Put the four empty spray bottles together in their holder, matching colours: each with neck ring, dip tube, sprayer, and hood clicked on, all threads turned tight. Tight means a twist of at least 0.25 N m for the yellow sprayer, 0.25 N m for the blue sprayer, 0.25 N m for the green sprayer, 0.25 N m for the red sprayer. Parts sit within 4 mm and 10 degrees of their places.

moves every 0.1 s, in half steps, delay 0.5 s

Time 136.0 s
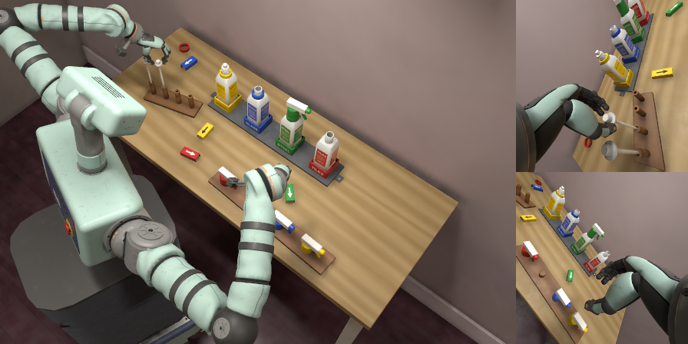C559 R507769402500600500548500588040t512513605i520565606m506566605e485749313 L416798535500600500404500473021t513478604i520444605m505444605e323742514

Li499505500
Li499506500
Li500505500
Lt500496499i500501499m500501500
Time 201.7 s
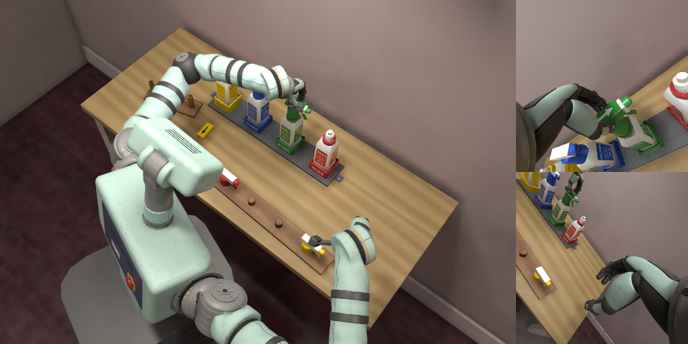C559 R550769368500600500548500588040t512513605i520565606m506566605e528749279 L523789486504600500448502414020t514476603i521443605m507443604e446768500

hold
L497500500
hold
Lt502470487i496516495m497514495
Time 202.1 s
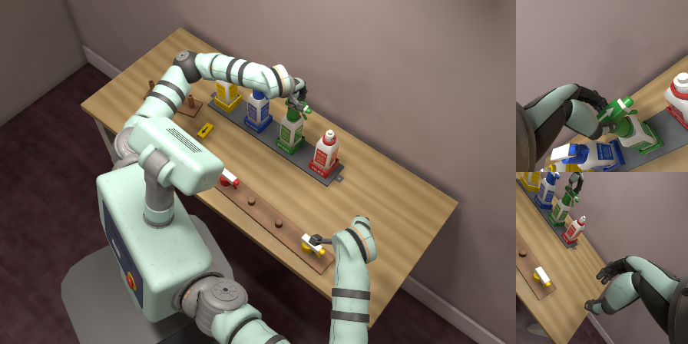C559 R551769368500600500548500588040t512513605i520565606m506566605e528749280 L524789486503600499448501414020t514476604i522444605m508443604e446767500

Lt501489497i498505499m499505499
L497498500t500501500i500499500m501500500
Lt500501500i501499500m501499500
L497496500t500501500i501498500m501498500e506510497
L497494500t500501500i500498500m500498500
L499490499t500506500i500495500m500494500
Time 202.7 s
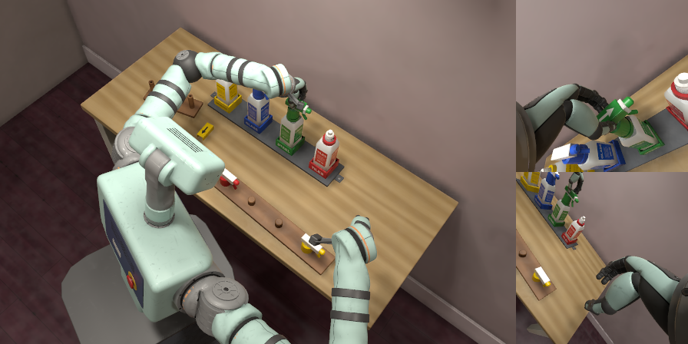C559 R551769368500600500548500588040t512513605i520565606m506566605e528749279 L523788486503600499448501414020t514477604i522444605m508443604e446767500

L497476500500504500500t499512500i499490500m499489500
L494464500500508500500t499515500i499485500m498485500
L480458499500518500500t499513500i498487500m498487500
L465460499501528501500m498493500
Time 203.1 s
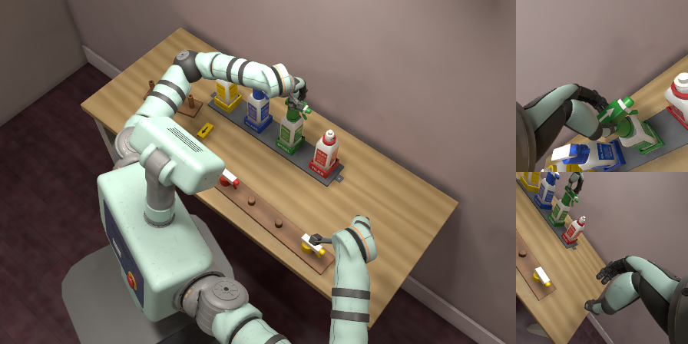C559 R551769368500600500548500588040t512513605i520565606m506566605e528749279 L523788486503600499448501414025t514479604i523442605m509441605e446767500

L450472501501532501500
L442486504500532503500
L439496504500532503500e441526518
L442506504500532500500e443534514
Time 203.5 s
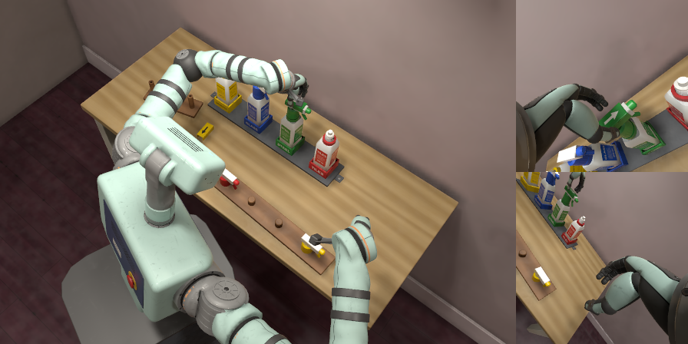C559 R551769368500600500548500588040t512513605i520565606m506566605e528749279 L523784486503600499446501416046t513490604i522431605m508430605e446765500

L448518501499532501500e443540511
L455530500500532503500
L469540501501530501500
L482542500501526501500
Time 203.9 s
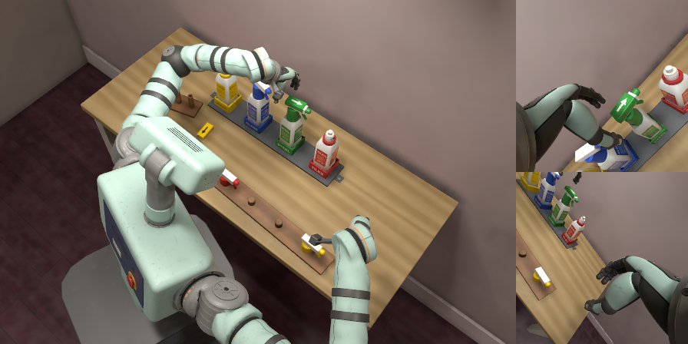C559 R551769368500600500548500588040t512513605i520565606m506566605e528749279 L514778486502600499428501431061t513498604i520424605m506423605e436765503

L492526500500516503500
hold
hold
hold
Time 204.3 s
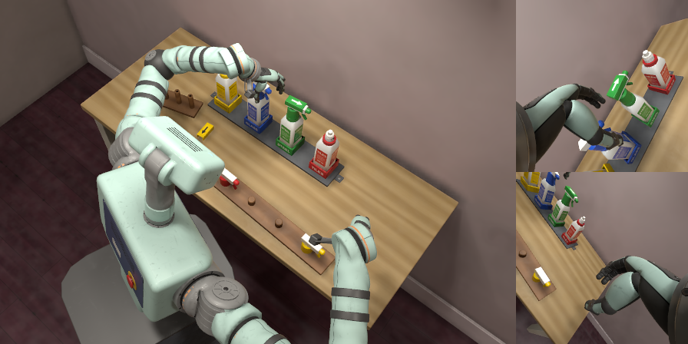C559 R551769369500600500548500588040t512513605i520565606m506566605e528749279 L502782487501600500413501451061t513498604i520424605m506423605e423773506

hold
hold
L499498499
L500498497
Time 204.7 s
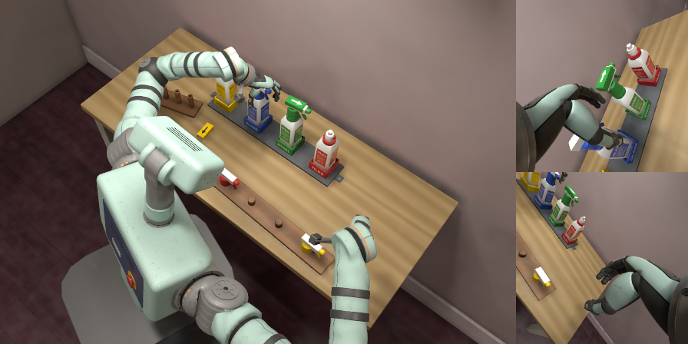C559 R551769369500600500548500588040t512513605i520565606m506566605e528749279 L500788487500600500407500462061t513498604i520424605m506423605e419780506

hold
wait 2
B497499500
B487495500
B474490500
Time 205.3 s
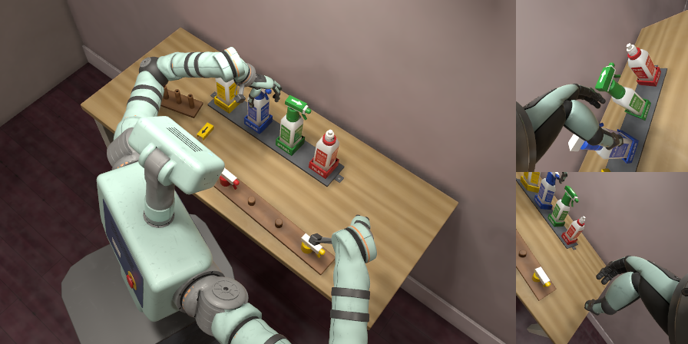C559 R551769369500600500548500588040t512513605i520565606m506566605e528749279 L500788487500600500408500462061t513498604i520424605m506423605e419780506

B461486500
B452482500
B447480499
L500498497 B446480499
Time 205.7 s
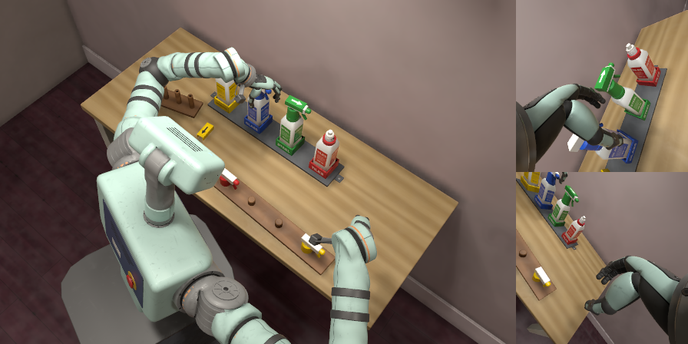C559 R551769368499600500548501588040t512513605i520565606m506566605e527749279 L500789486500600499408499462061t513498604i520424605m506423605e419780505

B449481500
B456484500
B466488500
B478492500
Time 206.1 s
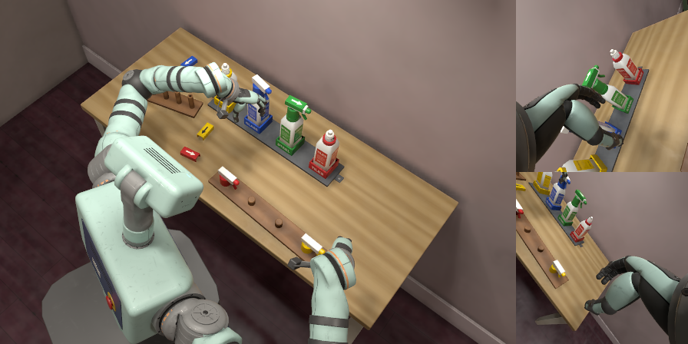C559 R537768352500600500548500588040t512513605i520565606m506566605e516748265 L487788471500600500408500462061t513498604i520424605m506423605e408779492

hold
hold
hold
hold
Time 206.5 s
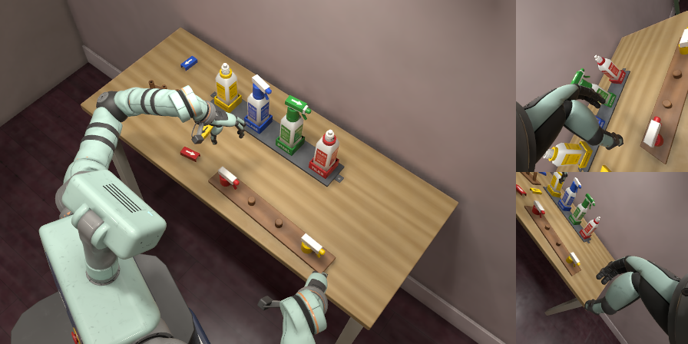C559 R524769334500600500548500588040t512513605i520565606m506566605e503749247 L474788452500600500407500462061t513498604i520424605m506423605e394780474

hold
hold
hold
hold
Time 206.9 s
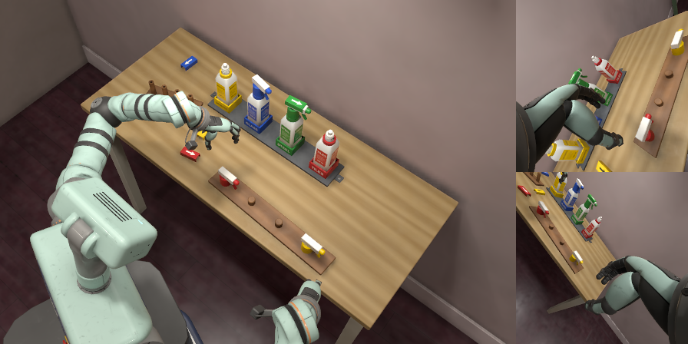C559 R522769332500600500548500588040t512513605i520565606m506566605e499749243 L472789450500600500408500462061t513498604i520424605m506423605e391780469

hold
hold
L496524498
L495556497
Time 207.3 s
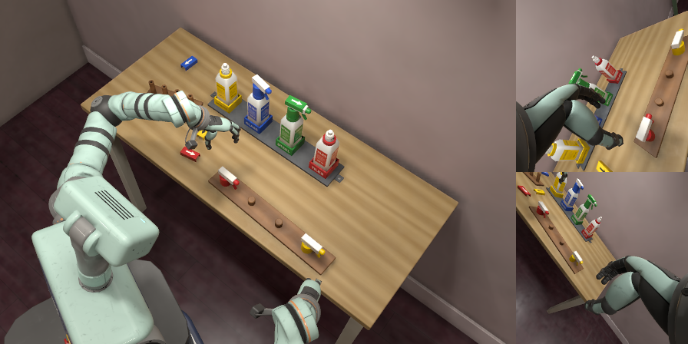C559 R521769332500600500548500588040t512513605i520565606m506566605e498749242 L471788450500600500407500462061t513498604i520424605m506423605e390780469

L497578497e488564489
L499590499e487576482
L499592499e484576479
L496588498e483570478
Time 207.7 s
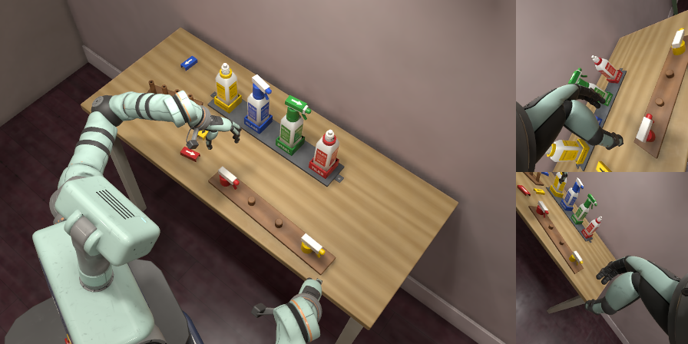C559 R522769332500600500548500588040t512513605i520565606m506566605e499749243 L472789450500600500407500462061t513498604i520424605m506423605e391780469

L496576498
L499556499501498499500
L499528499
hold
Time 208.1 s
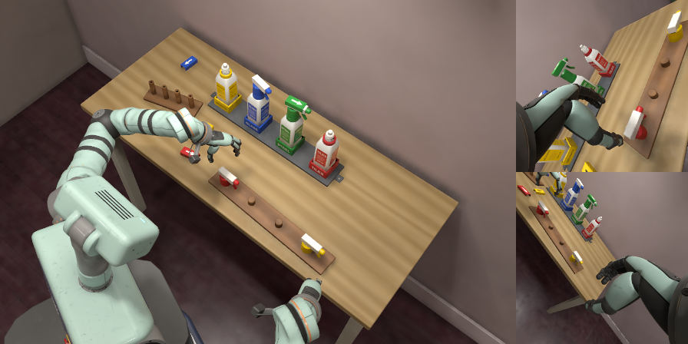C559 R522769332500600500548500588040t512513605i520565606m506566605e499749243 L472808450500600500407500462061t513498604i520424605m506423605e387792467

hold
L499498499
hold
hold
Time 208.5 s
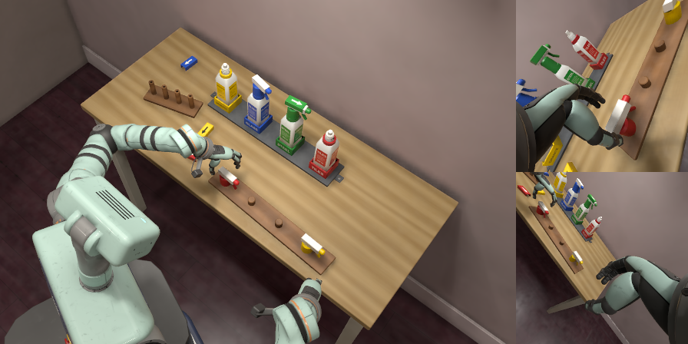C559 R522769332500600500548500588040t512513605i520565606m506566605e499749243 L471823450500600500408500461061t513498604i520424605m506423605e383805463

hold
L496518501t500493500i500506500m500506500
L497540503t500487500i500511500m500511500
L499542501t500487500i500512500m500512500
L497534500t500488500i500512500m500512500
L499520499t499500500i500502500m500503500
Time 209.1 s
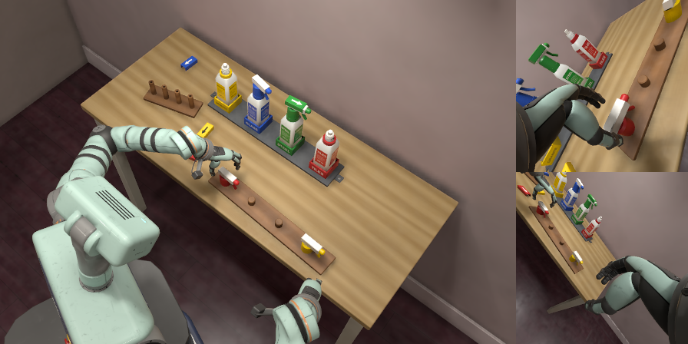C559 R522769332500600500548500588040t512513605i520565606m506566605e499749243 L471824450500600500408500461061t513498604i520424605m506423605e383806462

L499508499t500496500i499502500m500502500
Lt501489498i499505499m499504499
Lt502482496i499510498m499508498
Lt501484496m500508498
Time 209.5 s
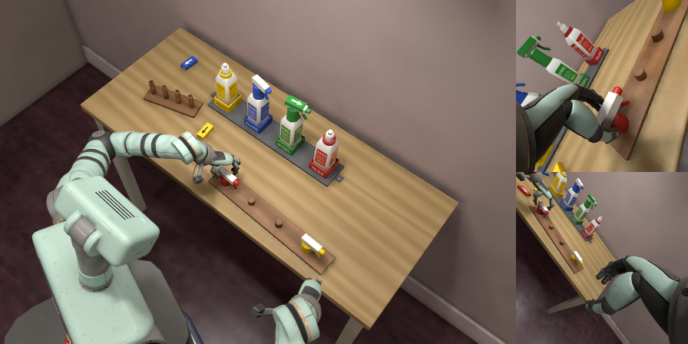C559 R522769332500600500548500588040t512513605i520565606m506566605e499749243 L471832450500600500408500461038t513486604i520435605m506435605e381810460

L499494499t501484496i499510498m500509497
L497478500
L499456501i499509498e514482509
L506434500500490500500
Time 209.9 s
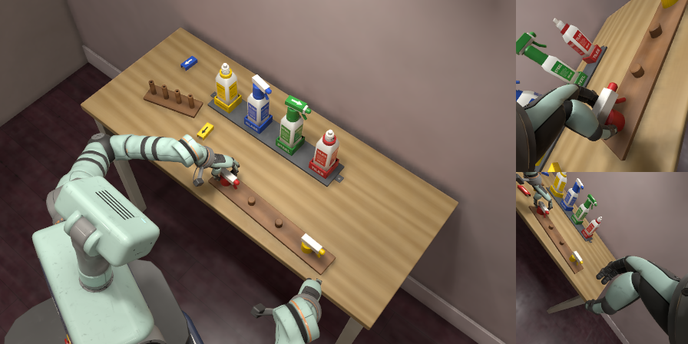C559 R522769332500600500548500588040t512513605i520565606m506566605e499749243 L471834450500600500408500461030t513481604i520439605m505438605e380812459

L514420501500480500500
L524410503500474500500
L532402506500472500500
L539396508500470500500
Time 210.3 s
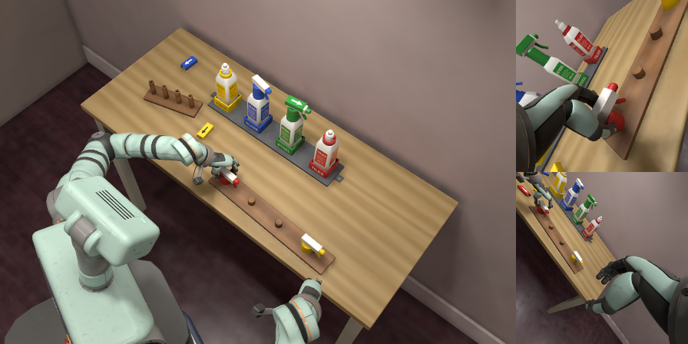C559 R522769332500600500548500588040t512513605i520565606m506566605e499749243 L471831450500600500408500461028t513481604i520440605m505439605e381811460

L539396508500470500500e577418509
L538398506500472500500e572420500
L537406505501472499500e564422494
L532424503500476497500
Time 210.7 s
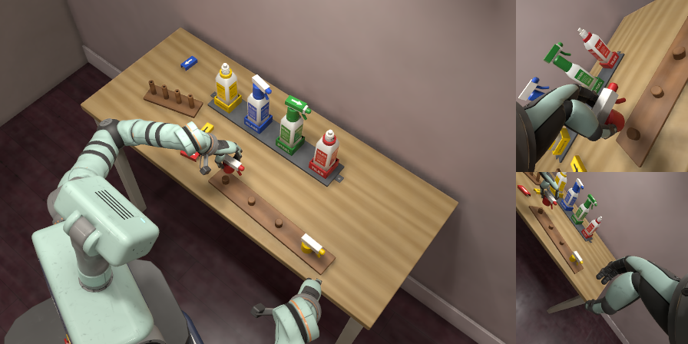C559 R522769332500600500548500588040t512513605i520565606m506566605e499749243 L475813451500600500415500447028t513481604i520440605m505439604e390800464

L525446504500482497500
L514472504
hold
L497496500500500500500
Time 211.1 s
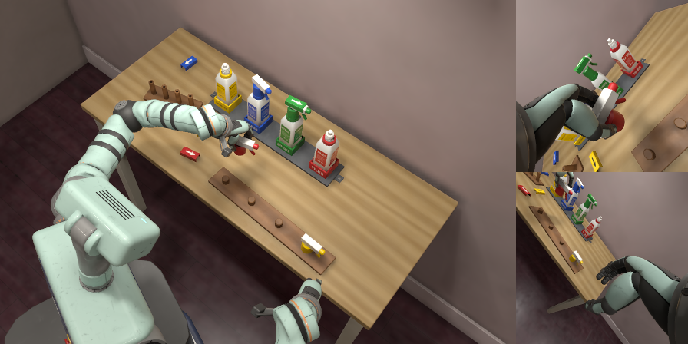C559 R522769332500600500548500588040t512513605i520565606m506566605e499749243 L484792453499600500429499430028t513481604i520440605m505439604e405782467

hold
hold
hold
B506498500
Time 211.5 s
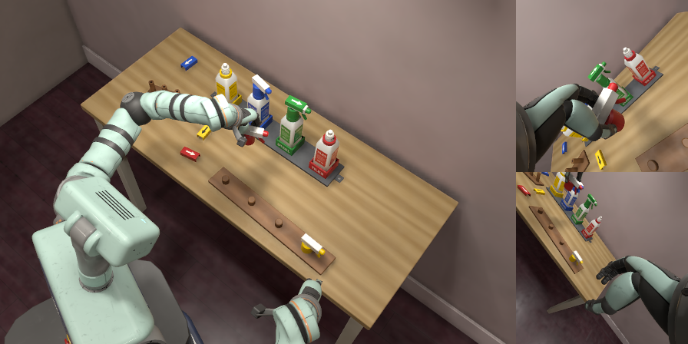C559 R522769332500600500548500588040t512513605i520565606m506566605e499749243 L490783454500600500437500422028t513481604i520440605m505439604e413771465

B517493500
B530489500
B541485499
B549482499
Lt500484496m500508498 B554480500
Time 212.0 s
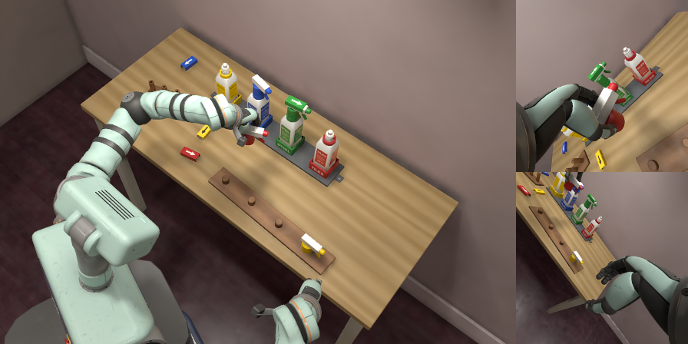C559 R522769332500600500548500588040t512513605i520565606m506566605e499749243 L489783454500600500437500422028t513481604i520440605m505439604e413770465

L497496497 B557479500
B557478499
B554480499
B549482499
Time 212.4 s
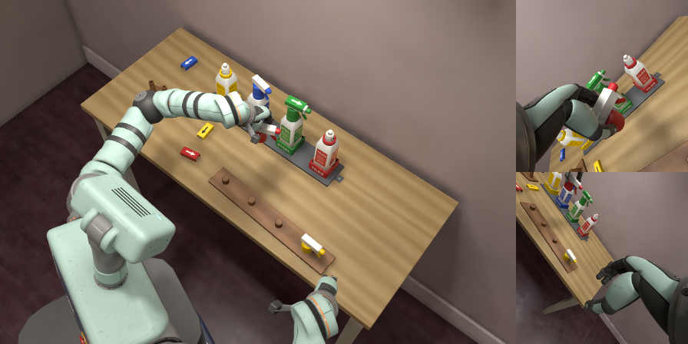C559 R533769334500600500548500588040t512513605i520565606m506566605e511749245 L501782456500600500437500423028t513481604i520440605m505439604e426771467

B541485499
B530488500
B518493500
hold
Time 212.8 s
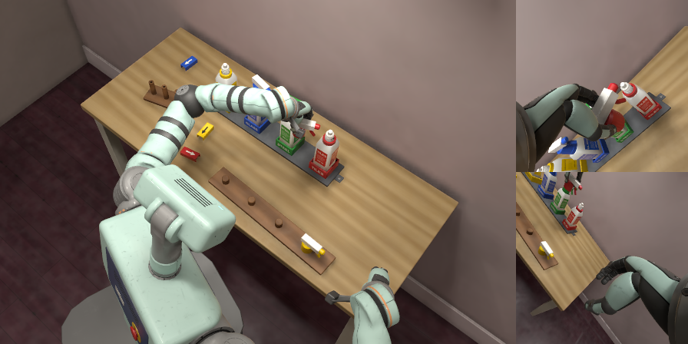C559 R560769339500600500548500587040t512513605i520565606m506566605e537749249 L528783461500600500437500423028t512481604i520440605m505439605e452771472

hold
hold
hold
hold
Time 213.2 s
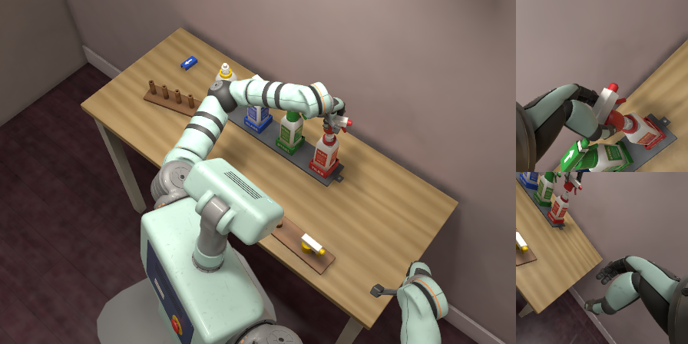C559 R580770342499600500549501587040t512513605i520565606m506566605e555749252 L549783464499600500437500423028t512481604i520440605m506439605e471770476

hold
hold
hold
hold
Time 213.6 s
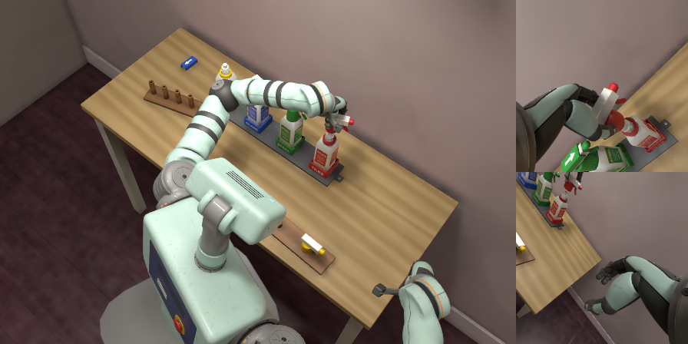C559 R580768342500600500549500587040t512513605i520565606m506566605e557748253 L548782464500600500436500423028t512481604i520440605m506439605e473770476

hold
L494502505t502484496
L491508508500498500500
L491504505
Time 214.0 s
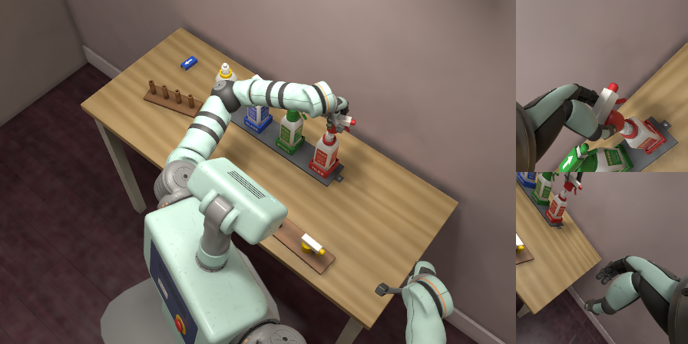C559 R581769342499600500549500587040t512513605i520565606m506566605e557749253 L550783464500600500436500423028t512481604i520440605m506439605e473771476

L494498503
hold
hold
hold
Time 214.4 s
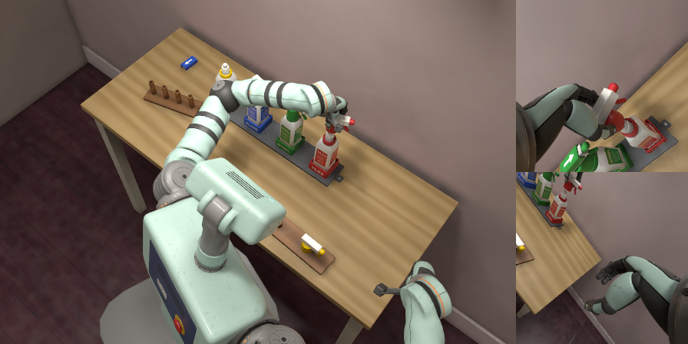C559 R581769342500600500549500587040t512513605i520565606m506566605e557749253 L549783464500600500436500423028t512481604i520440605m506439605e473771476

hold
hold
L499504496
L500512494499500499500
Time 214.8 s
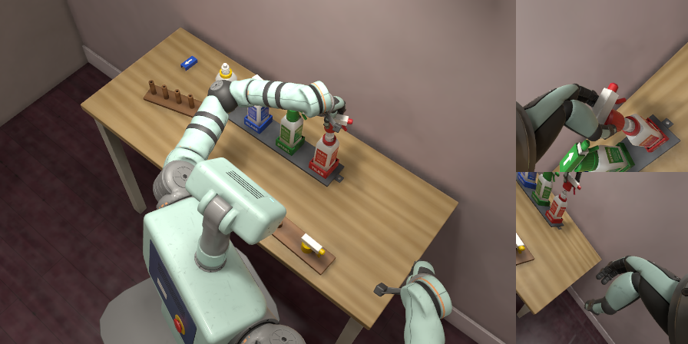C559 R581769342500600500549500587040t512513605i520565606m506566605e557749253 L548784465500600500437500422028t512481604i520440605m505439605e472771476

L499520496
L499522499
L497522500
L497520500
L497516500
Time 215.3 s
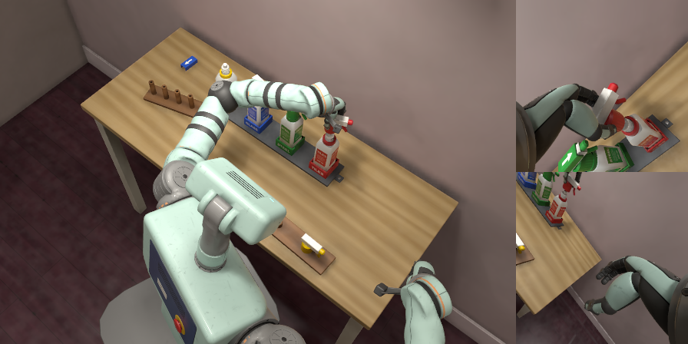C559 R581769342500600500549500587040t512513605i520565606m506566605e557749253 L548785465500600500437500422028t512481604i520440605m505439605e472772476

L499512499
L497510497
L496508498500502500500
L497502500500518500500t503484496e496530498
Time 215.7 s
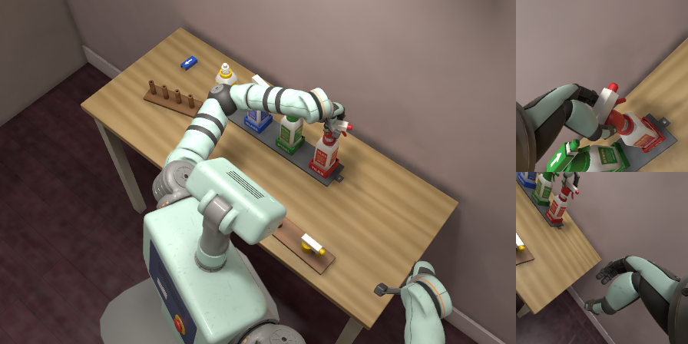C559 R581769342500600500549500587040t512513605i520565606m506566605e557749253 L548791465500600499437500422028t512481604i520440605m505439605e471775476

L497500500500540500500
L497502500500564500500
L497502500500584500500
L497502500500592500500e491556490
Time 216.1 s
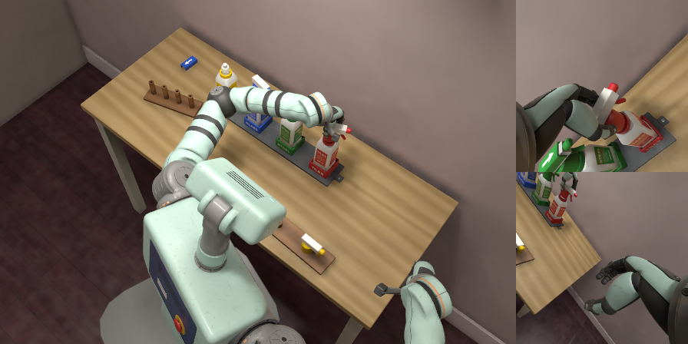C559 R581769342500600500549500587040t512513605i520565606m506566605e557749253 L548794465500600500437500422028t512481604i520440605m505439605e470778476

L499502501500590500500
L499502501500572500500t499483495
L497500500499552499500e512518489
L497500500499530499500
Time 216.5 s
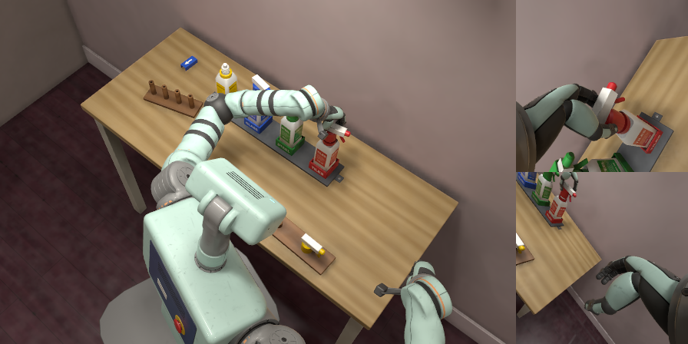C559 R581769342500600500549500587040t512513605i520565606m506566605e557749253 L548794464500600499413500450028t514481604i520440605m505440605e468785476

hold
hold
hold
Lt500488497i499506499m500506499
